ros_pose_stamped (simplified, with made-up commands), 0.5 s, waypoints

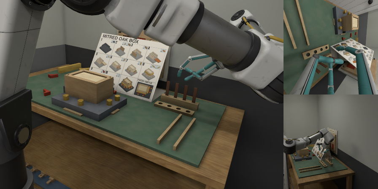R 555 -405 176, 22 69 -69, 76 32 56, 53, tips 0 41 169, 25 15 200, -25 14 200. Base. Camera -326 -340 456, 92 11 -39, 15 -99 8
pose: {position: {x: 0.5546, y: -0.4046, z: 0.1755}, orientation: {x: -0.435, y: -0.809, z: -0.388, w: 0.075}}
gripper: {position: 0.0529}
thumb: {thumb_x: 0.0000, thumb_y: 0.0407, thumb_z: 0.1694}
index: {index_x: 0.0249, index_y: 0.0145, index_z: 0.1997}
middle: {middle_x: -0.0251, middle_y: 0.0145, middle_z: 0.2001}
base: {forward: 0.0000, left: 0.0000, turn_left: 0.000}

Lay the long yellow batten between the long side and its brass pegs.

pose: {position: {x: 0.5549, y: -0.4050, z: 0.1745}, orientation: {x: -0.435, y: -0.809, z: -0.388, w: 0.075}}
gripper: {position: 0.0525}
thumb: {thumb_x: 0.0000, thumb_y: 0.0413, thumb_z: 0.1695}
index: {index_x: 0.0246, index_y: 0.0144, index_z: 0.1997}
middle: {middle_x: -0.0249, middle_y: 0.0143, middle_z: 0.2001}
base: {forward: -0.0035, left: 0.0157, turn_left: 0.121}
